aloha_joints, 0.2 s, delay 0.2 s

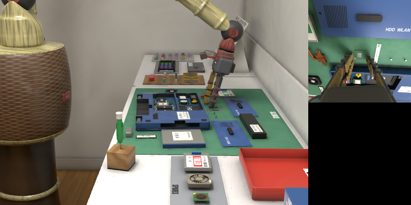R joints -12 65 16 46 2 67 -8, 733 160 24, -25 -3 -97, 33 -94 -6, 41. Torso joints 300. Base. Camera 939 -1521 511, -24 93 -28, 97 25 -1
[-0.214, 1.133, 0.287, 0.802, 0.026, 1.167, -0.141, 0.31, 0.300, 0.000, 0.000, 0.000]

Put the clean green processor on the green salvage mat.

[-0.214, 1.115, 0.291, 0.814, 0.027, 1.168, -0.141, 0.31, 0.299, 0.000, 0.000, 0.000]
